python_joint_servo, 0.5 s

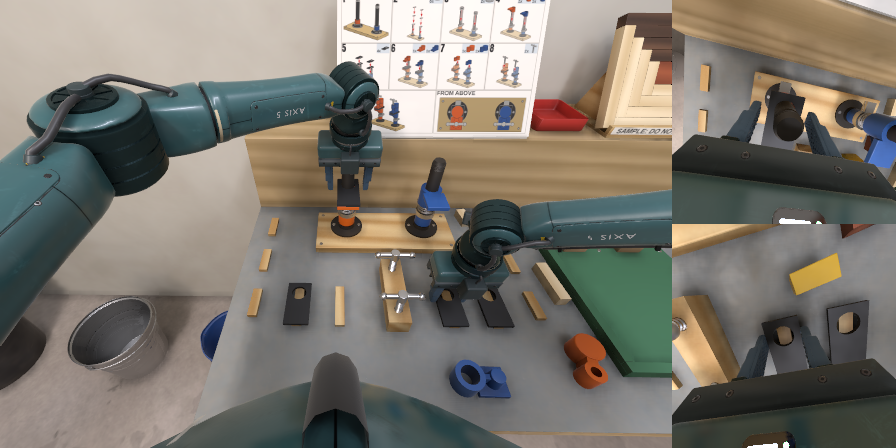R joints 99 50 -123 118 -105 62 71, 406 -217 20, 12 0 -99, 0 -100 0, 45. L joints 96 1 -98 59 -94 78 58, 592 -26 149, 26 -1 -97, -2 -100 0, 62. Torso joints 362. Base. Head 0 44. Camera 111 0 494, 72 0 -69, 0 -100 0
right.servo_j([1.733, 0.878, -2.155, 2.058, -1.824, 1.076, 1.239])
right.gripper.move(0.045)
left.servo_j([1.669, 0.025, -1.702, 1.034, -1.641, 1.364, 1.013])
left.gripper.move(0.062)
torso.move(0.362)
base.move(0.000, 0.000, 0.000)
head.move(-0.001, 0.767)

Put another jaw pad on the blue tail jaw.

right.servo_j([1.794, 0.902, -2.118, 2.084, -1.753, 1.137, 1.208])
right.gripper.move(0.037)
left.servo_j([1.715, 0.063, -1.682, 1.116, -1.622, 1.405, 1.050])
left.gripper.move(0.058)
